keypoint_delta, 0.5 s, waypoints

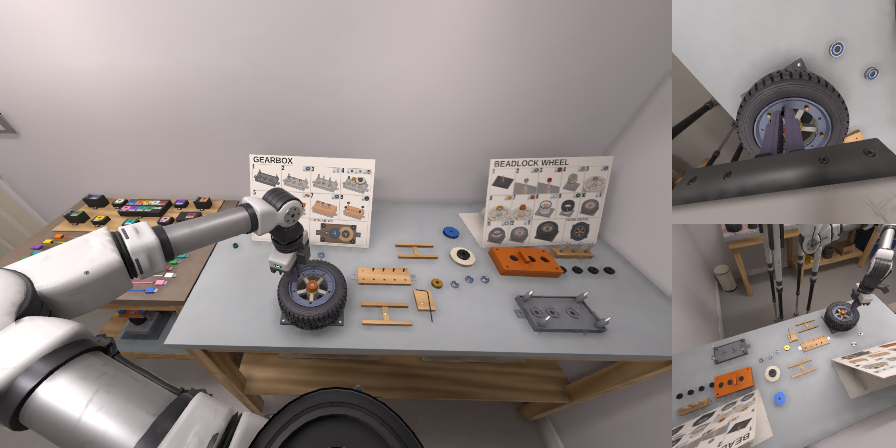R -107 515 374, 0 100 0, 32 0 95, 5. Base. Head 0 42. Camera 627, 0 67 74, 100 0 0

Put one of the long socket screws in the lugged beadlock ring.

R501505503502500505499500497 B500500500
